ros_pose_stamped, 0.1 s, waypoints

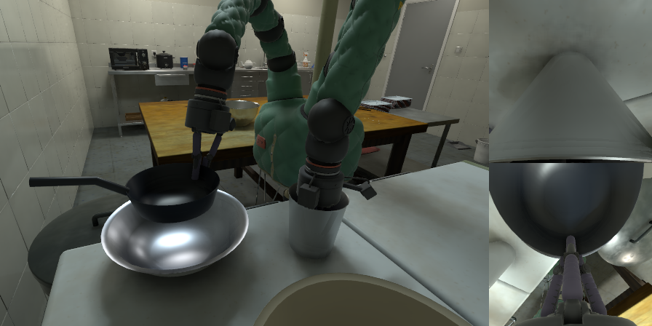R 525 338 138, 24 17 -96, 92 -35 17, 7. L 323 473 25, 0 0 -100, 0 -100 0, 19. Camera 642 819 380, -38 -83 -40, -91 40 3
right_pose: {position: {x: 0.5254, y: 0.3379, z: 0.1383}, orientation: {x: -0.808, y: -0.571, z: -0.147, w: 0.000}}
right_gripper: {position: 0.0067}
left_pose: {position: {x: 0.3225, y: 0.4730, z: 0.0255}, orientation: {x: -1.000, y: -0.001, z: 0.000, w: 0.001}}
left_gripper: {position: 0.0186}

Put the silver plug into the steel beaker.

right_pose: {position: {x: 0.5256, y: 0.3379, z: 0.1384}, orientation: {x: -0.807, y: -0.571, z: -0.149, w: 0.002}}
right_gripper: {position: 0.0000}
left_pose: {position: {x: 0.3225, y: 0.4731, z: 0.0256}, orientation: {x: -1.000, y: 0.000, z: 0.000, w: -0.001}}
left_gripper: {position: 0.0317}
